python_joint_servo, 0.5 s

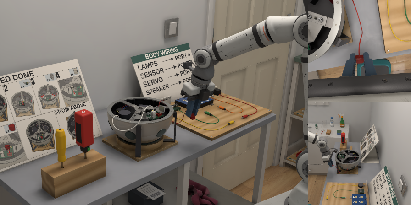R joints -19 6 114 -2 47 -164, 506 147 130, 22 5 -97, 7 -100 -4, 17. Torso joints 387. Base. Camera -699 1090 795, 77 -50 -38, -53 -84 3
arm.servo_j([-0.329, 0.108, 1.991, -0.031, 0.818, -2.864])
arm.gripper.move(0.017)
torso.move(0.387)
base.move(0.000, 0.000, 0.000)

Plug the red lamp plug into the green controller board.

arm.servo_j([-0.496, -0.049, 2.197, -0.610, 0.378, -2.267])
arm.gripper.move(0.000)
